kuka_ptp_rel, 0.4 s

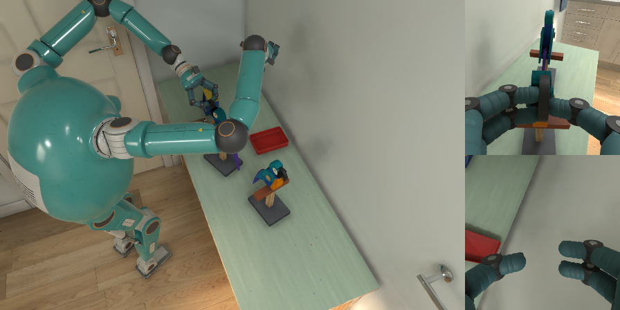R joints 93 88 -58 94 93 -64 29, 611 -343 398, 62 20 -76, 78 -2 63, 32, tips 0 -25 130, 12 24 131, -12 24 131. L joints 126 27 -109 93 -139 -17 -26, 399 -256 304, -12 -90 -43, -99 14 -2, 5, tips 0 12 129, 12 -10 130, -12 -10 130. Torso joints 458. Base. Camera -268 -913 1249, 46 38 -80, 63 -77 -1

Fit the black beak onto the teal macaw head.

R: GRIP(37.4)
R: SET_thumb({thumb_x 0.0, thumb_y -4.1, thumb_z 0.0})
R: SET_index({index_x 0.0, index_y 3.9, index_z 0.1})
R: SET_middle({middle_x 0.0, middle_y 3.7, middle_z 0.1})
L: PTP_REL {A1 0.56, A2 0.68, A3 -0.16, A4 0.61, A5 0.06, A6 -0.21, A7 0.26}
L: GRIP(0.0)
